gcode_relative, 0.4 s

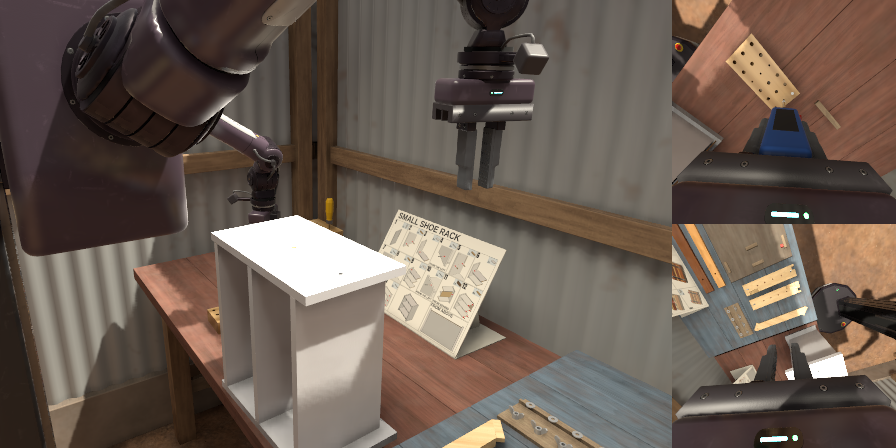R 448 -266 571, 0 1 -100, -97 25 0, 20. L 522 532 202, -1 2 -100, 73 68 1, 42. Base. Camera -38 -684 711, 52 79 -31, 84 -55 1

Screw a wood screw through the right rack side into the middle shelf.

T1 G91 G1 X-0.9 Y0.3 Z0.4
T2 G91 G1 X-1.2 Y0.2 Z31.9 A0.0 B0.0 C0.0 S31.6
